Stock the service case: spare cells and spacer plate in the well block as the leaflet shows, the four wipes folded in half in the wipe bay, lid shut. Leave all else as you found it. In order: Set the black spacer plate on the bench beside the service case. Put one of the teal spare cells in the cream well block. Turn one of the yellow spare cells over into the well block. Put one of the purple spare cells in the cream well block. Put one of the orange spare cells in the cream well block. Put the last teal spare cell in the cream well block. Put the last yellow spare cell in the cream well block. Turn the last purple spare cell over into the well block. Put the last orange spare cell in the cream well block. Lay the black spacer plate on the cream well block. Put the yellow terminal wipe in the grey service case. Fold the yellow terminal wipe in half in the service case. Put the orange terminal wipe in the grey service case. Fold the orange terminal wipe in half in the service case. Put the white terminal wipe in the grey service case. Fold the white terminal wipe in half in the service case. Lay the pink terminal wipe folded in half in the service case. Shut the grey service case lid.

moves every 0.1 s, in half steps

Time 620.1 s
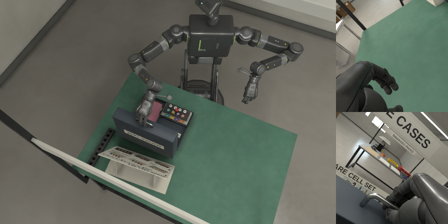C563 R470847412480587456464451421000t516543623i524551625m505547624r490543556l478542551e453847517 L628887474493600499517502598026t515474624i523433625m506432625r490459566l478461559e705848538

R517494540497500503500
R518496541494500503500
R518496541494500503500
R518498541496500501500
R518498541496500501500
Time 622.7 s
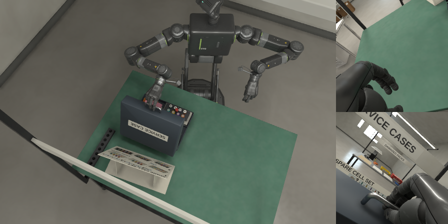C563 R482849437475580446467440427000t516543623i524550625m505547624r490543556l478542551e447851532 L630888477493600499517502598026t515474624i523433625m506432625r490459566l478461559e707848540

R493496487 B492503500
R493496484 B491504500
R492496483 B490505500
R492496483 B489505500
R492496480 B489505500
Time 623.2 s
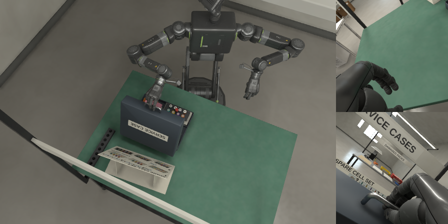C563 R482849437475580446467440427000t516543623i524550625m505547624r490543556l478542551e450851536 L632888483493600499517502598026t515474624i523433625m506432625r490459566l478461559e709848545

R490496479 B488505500
R490496479 B488505501
R489496477 B487505501
R489496474 B486506500
R489496474 B486506500
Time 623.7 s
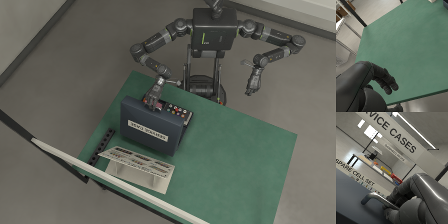C563 R481849436475580446467440427000t516543623i524550625m505547624r490543556l478542551e455851540 L636888490493600499517502599026t515474624i523433625m506432625r490459566l478461559e712848553

R490496476 B486507500
R490496473e507492487 B485507500
R489496472 B485507500
R488494473 B485506500
R489496472 B485506500
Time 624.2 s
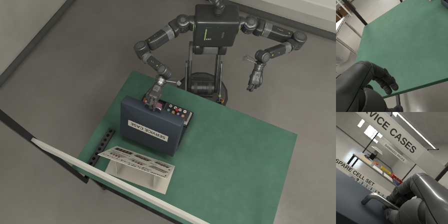C563 R482849436475580446467440427000t515543623i524550625m505547624r490543556l478542551e461851544 L640888498493600499517502599026t515474624i523433625m506432625r490459566l478461559e716848561

R488496470 B484507500
R486496472 B484507501
R490496473 B485507500
R489496472 B485507500
R489496472 B485507500
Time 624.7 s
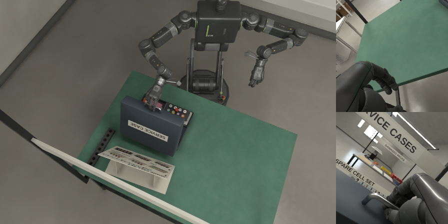C563 R482849436475580446467440427000t515543623i524550625m505547624r490543556l478542551e469851548 L644888506493600499517502599026t515474624i523433625m506432625r490459566l478461559e720848569

R489496472 B485506501
R489496474 B485506500
R489496474 B485506500
R490496476 B486506500
R489496477 B487506500
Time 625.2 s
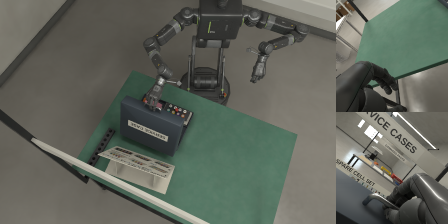C563 R482849436475580446467440427000t515543623i524550625m505547624r490543556l478542551e477850551 L647888514493600499517502599026t515474624i523433625m506432625r490459566l478461559e724848577

R489496477 B487506500
R492494477 B488505500
R492494480 B488505500
R492496480 B489505500
R492496483 B490505500
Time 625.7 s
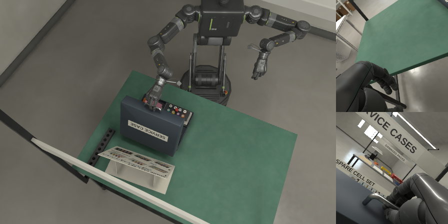C563 R482849436475580446467440427000t515543623i524550625m505547624r490543556l478542551e484849554 L650888521493600499517502599026t515474624i523433625m506432625r490459566l478461559e727848584

R494496486 B491504500
R494496486 B491503500
R496494487 B492503501
R494494489 B493503501
R496496490 B494503500
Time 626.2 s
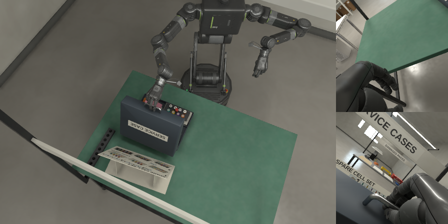C563 R482849436475580446467440427000t515543623i524550625m505547624r490543556l478542551e490848555 L652888525493600499517502599026t515474624i523433625m506432625r490459566l478461559e729848589

R499496493 B495502500
R500496494 B496502500
R500496497 B497502500
R501496499 B498501500
hold
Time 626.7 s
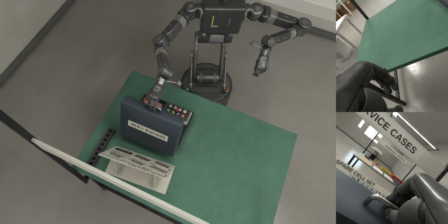C563 R483849436475580446467440427000t515543623i524550625m505547624r490543556l478542551e492847556 L654888527493600499517502599026t515474624i523433625m506432625r490459566l478461559e730848591

R501494501
hold
hold
R501496504
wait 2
R504496510
